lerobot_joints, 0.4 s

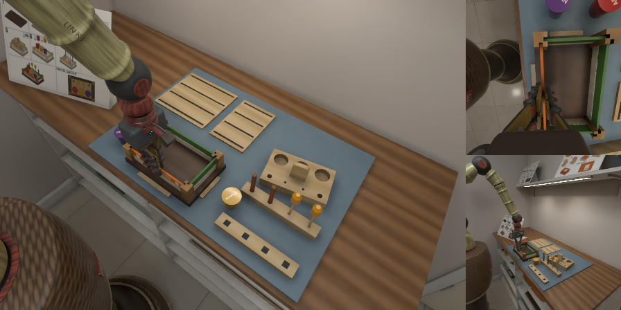R joints -20 1 44 110 0 24 -94, 413 144 76, 0 0 -100, 91 41 0, 5. Torso joints 312. Base. Camera 358 -326 695, 32 52 -79, 87 -49 3
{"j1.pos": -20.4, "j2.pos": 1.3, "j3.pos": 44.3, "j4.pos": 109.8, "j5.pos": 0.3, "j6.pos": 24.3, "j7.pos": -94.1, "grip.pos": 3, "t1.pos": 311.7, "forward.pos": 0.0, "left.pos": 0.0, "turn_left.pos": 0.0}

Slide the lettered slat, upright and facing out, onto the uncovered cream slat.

{"j1.pos": -20.4, "j2.pos": 1.4, "j3.pos": 44.3, "j4.pos": 109.7, "j5.pos": 0.2, "j6.pos": 24.3, "j7.pos": -94.1, "grip.pos": 13, "t1.pos": 311.7, "forward.pos": 0.2, "left.pos": 0.0, "turn_left.pos": 0.0}
